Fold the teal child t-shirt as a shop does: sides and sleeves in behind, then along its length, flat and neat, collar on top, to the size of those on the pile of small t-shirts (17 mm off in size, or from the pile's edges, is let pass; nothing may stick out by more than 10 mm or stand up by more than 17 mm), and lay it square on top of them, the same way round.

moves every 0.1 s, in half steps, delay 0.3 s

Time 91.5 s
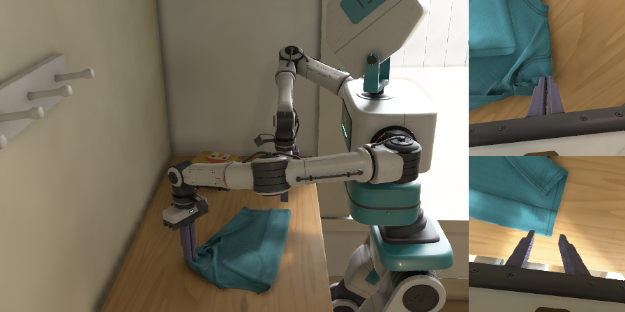C523 R537703625499600500508500600052e549604693 L462713557500600500433500426004e519626511

L500500500
hold
R500500500500500500493 L500500500499500498536
hold
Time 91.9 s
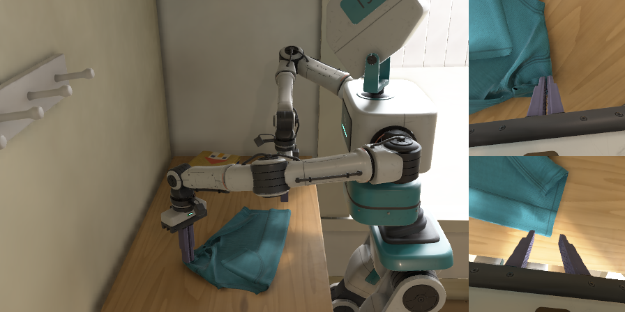C523 R537703625499600500508500600052e549604693 L461715557499600500430500429004e519628512

L500500500500500500500
hold
hold
R500500500500500500495
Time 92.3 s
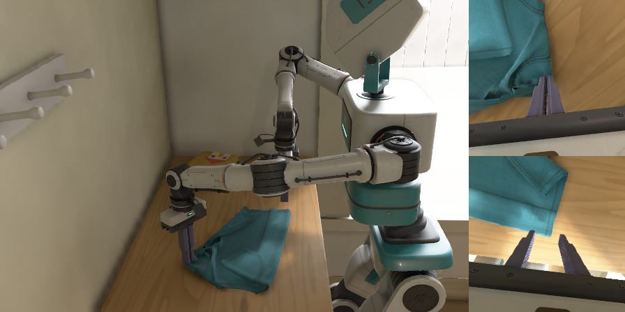C523 R537703626499600500508500600052e549604693 L461715557500600500430500428014e519628513

hold
hold
hold
hold
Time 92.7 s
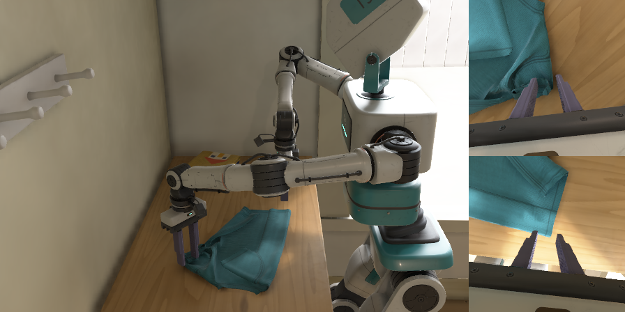C523 R537703625499600500508500600040e549604693 L461715557500600500430500428040e519628512

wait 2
L500498500
R500500500500504500500 L500488500500502500500
R500500500500510500500 L500474500500504500500
R502502499500518500500 L500458500500506500500
R502504499500526500500 L499448498500510500500
R502504501500532500500 L501452496500512500500
R502504501500534500500e499498498 L503464495500516500500
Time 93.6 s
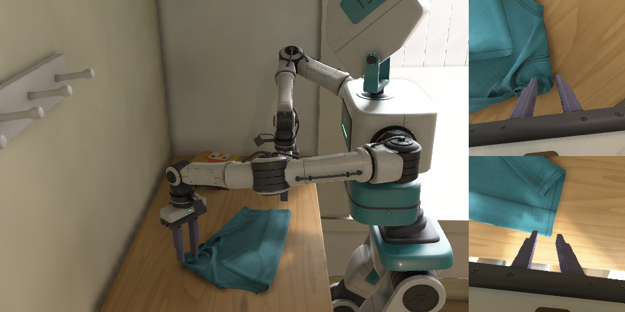C523 R537703625499600500514500599040e549604693 L461711557500600500429500430040e519626512

R504504499500536500500 L510476491500520500500e504478484
R504502499500536500500 L519486487500522500500
R502502499500536500500 L528490480500522500500
R502504499500536500500 L537492476499524498500
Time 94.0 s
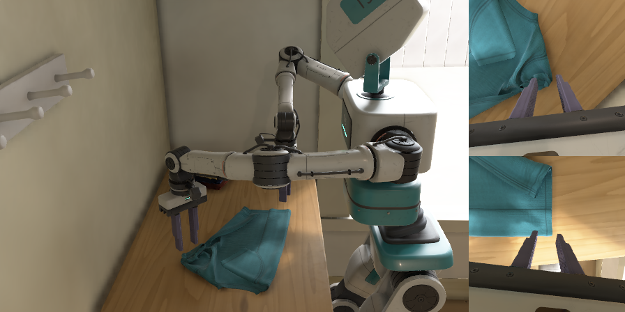C523 R537704626499600500537500593040e548604693 L462701556499600500421500438040e519621509

R502504499500536500500 L544492471499524498500
R502504499500536500500e499496498 L552494469500524500500
R502504499500536500500 L556496468500524500500
R504504499500536500500 L558496468499522498500
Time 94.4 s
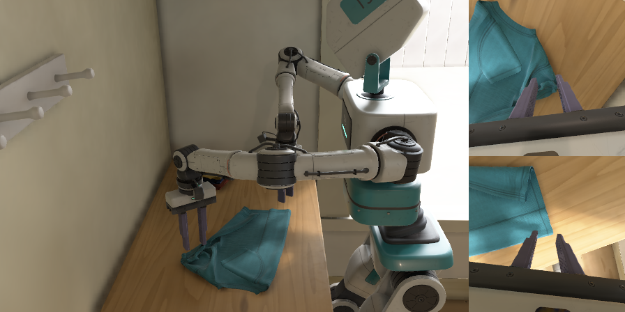C523 R538705625499600500562500579040e548604692 L469699551500600500411499453040e522617501

R502504501500538500500 L556496468499522498500
R502504501500538500500 L557498472499524498500
R502504499500536500500 L555502475499524498500
R502504499500536500500 L552504478499524498500
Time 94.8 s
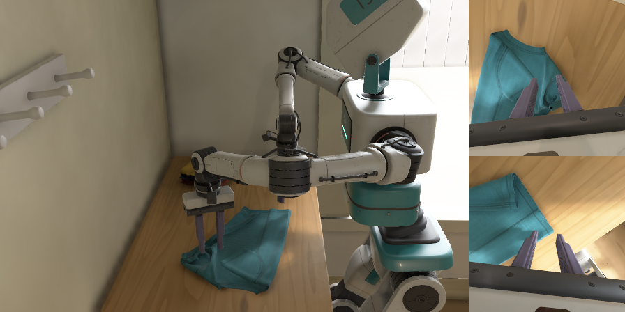C523 R538706625500600500582500558040e548604692 L481698544499600500405499470040e527615488

R502502499500536500500 L552508480499524498500e524498467
R504502501500536500500 L554512479499522498500e525498468
R504504501500536500500 L557518480499522498500e527500468
R502506499500536500500 L557522482500524500500e527510468
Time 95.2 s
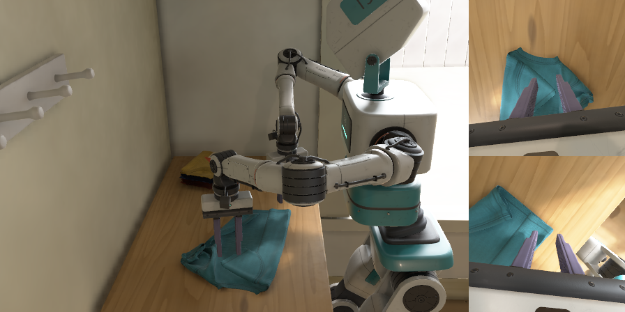C523 R539706626500600500595500532040e547606692 L493698538499600500401499489040e534615478

R502504499500534500500 L555522483500522500500e527510470
R502502499500532500500e499498498 L554524483499520498500
R502502499500528500500 L546522487499518498500
R502502499500522500500 L537518490499514498500
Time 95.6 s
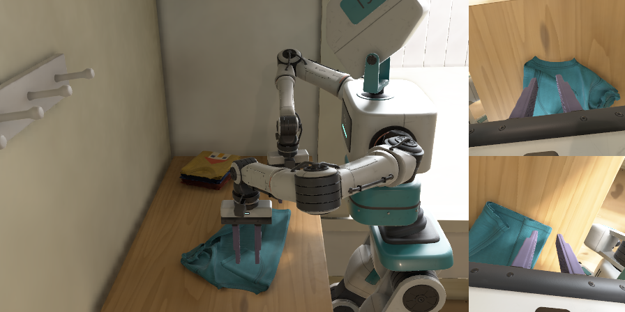C523 R539707626500600500600500505040e547606692 L506702534499600500400499507040e540615471

R502504501500516500500 L527514493500510500500
R501502502500510500500 L518510497500506500500
R500500500 L510504499
hold
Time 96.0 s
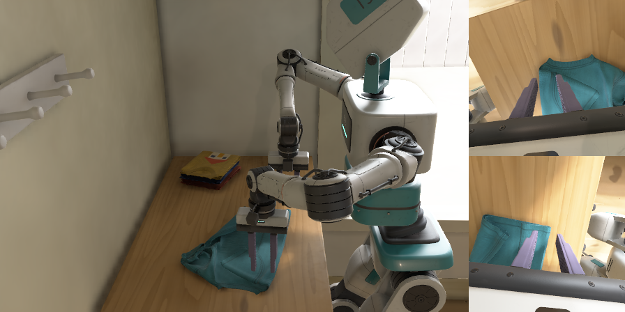C523 R540708625500600500599500485040e547606692 L515707531500600500402500519040e544617466

hold
R500504500501500502493 L498506501500502500493
R500510500501500504500 L501512502501504502500
R500518500502500506500 L501518502502506506500
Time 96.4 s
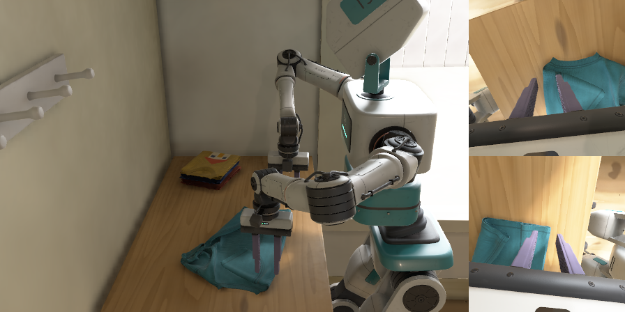C523 R540708626500600500598500482040e547606692 L517708531499600500402500521040e545618465

R500524500500502506500 L501522504502506508500
R500526500500502508500 L503526505502508508500
R500528500502502508500 L503528505502508508500
R500526500502500508500 L501526504504506507500
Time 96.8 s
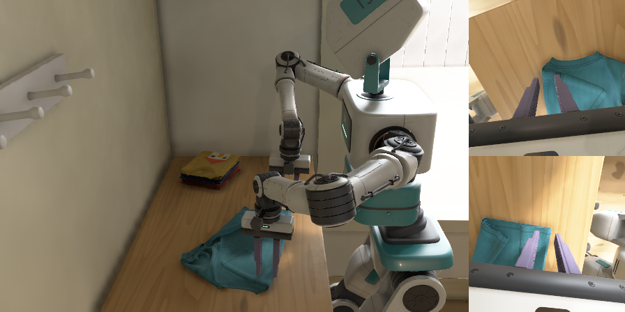C523 R540711626497600501598503482033e546608691 L517711532497600501403497524033e545619465

R500520500502500506500 L501520502503506505500
R500514500501502504500 L501514502501504504500
R500510500 L501510502501502502500
Re501512504 L501504502501502502500
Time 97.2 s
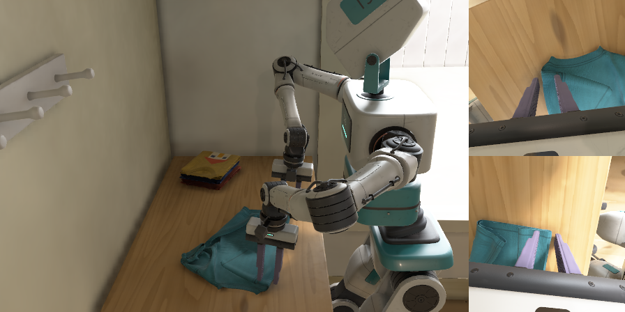C523 R540717625491600502598509481033e543612689 L517717533491600503405491529033e546622464

hold
hold
hold
hold
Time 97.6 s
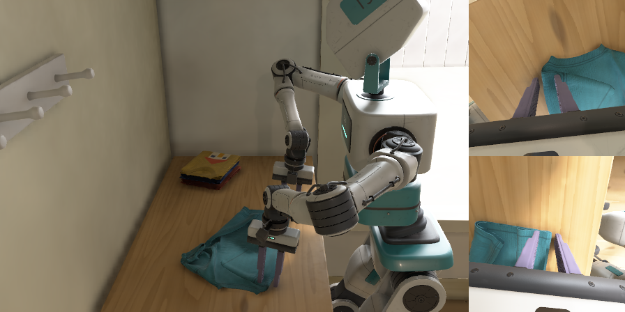C523 R540718625490599503597510480033e543614689 L518718533490599504406489531033e546623464

R500502500 L500502500
R500504500 L498504501
L498506501
R500502500 L500506500
R500504500 L500504500
R498504501 L500504500
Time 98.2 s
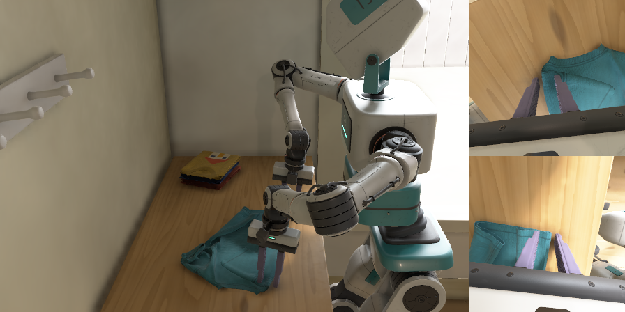C523 R540719625490599503597510480033e543615689 L517719533490599504406489531033e546623464

R498504501
R500504500
R500504500 L500504500
hold
